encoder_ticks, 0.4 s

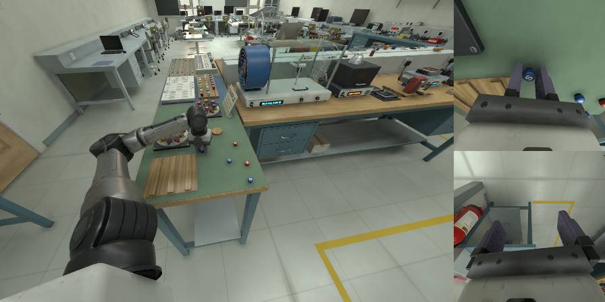R joints 10 112 3 107 115 -96 17, 363 -514 236, 0 0 -100, 0 100 0, 94. L joints -53 65 62 115 79 -102 -113, 264 601 15, 0 0 -100, 90 -44 0, 27. Torso joints 222. Base. Head 69 45. Camera 189 76 511, 25 67 -70, 93 -36 0
2158,3323,2088,3264,3355,955,2241,94,1446,2789,2757,3358,2950,885,760,27,222,0,0,2048,2834,2555

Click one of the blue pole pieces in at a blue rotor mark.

2158,3323,2088,3264,3355,955,2241,94,1447,2791,2763,3358,2954,879,761,1,222,0,0,2048,2834,2555
